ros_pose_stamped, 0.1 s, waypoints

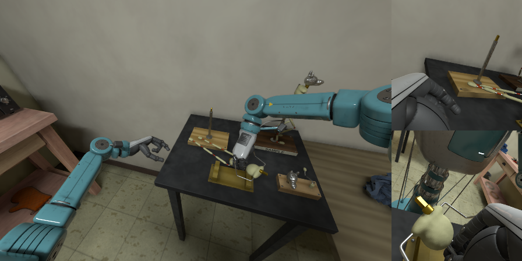R 459 -213 930, -7 -11 -99, -64 77 -4, 0, tips 15 40 123, 21 48 124, 5 47 124. L 568 80 915, -32 -81 -50, -93 36 0, 28, tips 16 -17 125, 15 -76 125, 6 -43 74. Base. Head -6 40. Camera 151 -9 1379, 76 -8 -64, -10 -99 0
right_pose: {position: {x: 0.4589, y: -0.2131, z: 0.9301}, orientation: {x: 0.339, y: -0.938, z: 0.041, w: 0.055}}
right_gripper: {position: 0.0000}
right_thumb: {thumb_x: 0.0147, thumb_y: 0.0400, thumb_z: 0.1226}
right_index: {index_x: 0.0209, index_y: 0.0477, index_z: 0.1239}
right_middle: {middle_x: 0.0049, middle_y: 0.0471, middle_z: 0.1240}
left_pose: {position: {x: 0.5677, y: 0.0798, z: 0.9147}, orientation: {x: 0.490, y: -0.713, z: 0.282, w: 0.414}}
left_gripper: {position: 0.0279}
left_thumb: {thumb_x: 0.0157, thumb_y: -0.0169, thumb_z: 0.1246}
left_index: {index_x: 0.0155, index_y: -0.0760, index_z: 0.1253}
left_middle: {middle_x: 0.0061, middle_y: -0.0434, middle_z: 0.0745}
base: {forward: 0.0000, left: 0.0000, turn_left: 0.000}
head: {pan: -0.105, tilt: 0.697}

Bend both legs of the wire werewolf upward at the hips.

right_pose: {position: {x: 0.4579, y: -0.2083, z: 0.9281}, orientation: {x: 0.416, y: -0.908, z: 0.026, w: 0.048}}
right_thumb: {thumb_x: 0.0177, thumb_y: 0.0601, thumb_z: 0.1136}
right_index: {index_x: 0.0192, index_y: 0.0335, index_z: 0.1167}
right_middle: {middle_x: 0.0050, middle_y: 0.0408, middle_z: 0.1207}
left_pose: {position: {x: 0.5683, y: 0.0805, z: 0.9149}, orientation: {x: 0.490, y: -0.713, z: 0.282, w: 0.414}}
left_gripper: {position: 0.0280}
left_thumb: {thumb_x: 0.0157, thumb_y: -0.0167, thumb_z: 0.1242}
left_index: {index_x: 0.0154, index_y: -0.0762, index_z: 0.1253}
left_middle: {middle_x: 0.0060, middle_y: -0.0435, middle_z: 0.0750}
base: {forward: 0.0002, left: 0.0004, turn_left: 0.000}
head: {pan: -0.102, tilt: 0.696}
